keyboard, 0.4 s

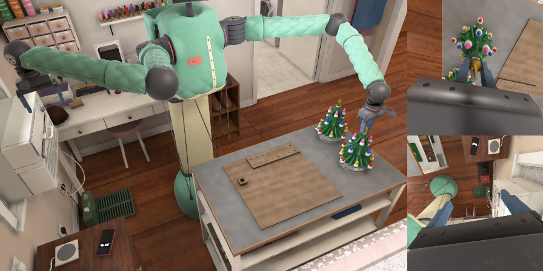R -665 583 932, 0 100 0, -88 0 -47, 110. L 693 942 1071, 0 100 0, -92 0 -38, 26. Base. Camera 1977, -6 65 76, 100 9 0

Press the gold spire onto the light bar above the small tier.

R> d1 r1 L> d1 r2 w1 z18
